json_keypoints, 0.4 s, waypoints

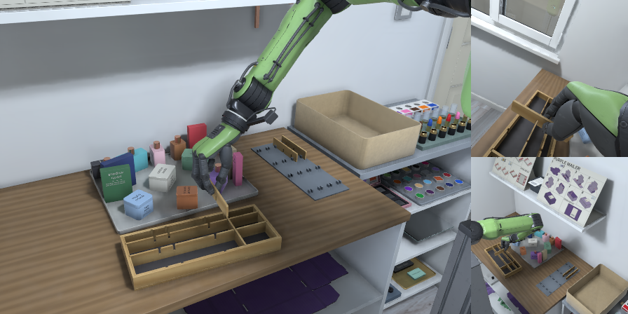R 339 -430 151, 7 21 -97, 99 8 9, 0, tips 15 39 123, 21 54 126, 4 53 124, -10 40 66. Base. Camera 605 319 662, -34 -81 -48, -93 38 2
{"arm": {"points": [330.1, -456.2, 267.5, 328.6, -431.2, 149.7, 348.5, -429.6, 151.5], "thumb": [15.3, 38.6, 123.5], "index": [21.4, 54.4, 125.5], "middle": [4.5, 53.0, 124.5], "ring": [-10.4, 40.1, 66.0]}, "base": [0.0, 0.0, 0.000]}

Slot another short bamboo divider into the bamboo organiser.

{"arm": {"points": [331.1, -456.8, 198.5, 329.5, -431.7, 80.8, 349.4, -430.1, 82.6], "thumb": [15.0, 44.7, 121.6], "index": [21.2, 51.8, 124.6], "middle": [4.6, 49.0, 122.4], "ring": [-10.4, 40.1, 65.9]}}
